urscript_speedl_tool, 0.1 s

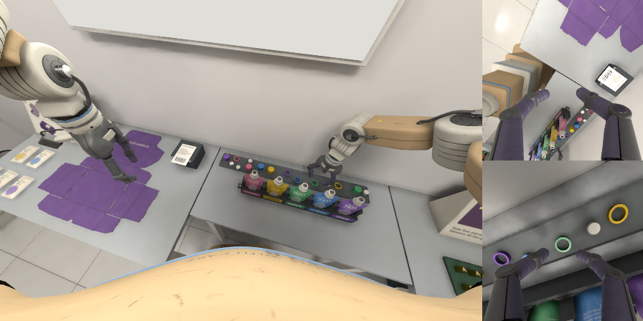R 339 633 340, 0 100 0, 75 0 -66, 40, tips 0 -29 146, 0 28 147. L -277 345 219, 0 100 0, -32 0 95, 40, tips 0 29 146, 0 -28 146. Base. Head 0 55. Camera 685, 0 82 57, 100 0 0

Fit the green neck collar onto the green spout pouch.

speedl(in_tool([0.001, -0.001, 0.023, 0.00, 0.00, 0.00]), a=5) # right
rq_move(174) # right
set_thumb([0.000, 0.000, 0.000]) # right
set_index([0.000, 0.000, 0.000]) # right
speedl(in_tool([0.000, 0.000, 0.000, 0.00, 0.00, 0.00]), a=5) # left
rq_move(174) # left
set_thumb([0.000, 0.000, 0.000]) # left
set_index([0.000, 0.000, 0.000]) # left
set_base([0.000, 0.000, 0.00])
set_head([0.00, 0.00])
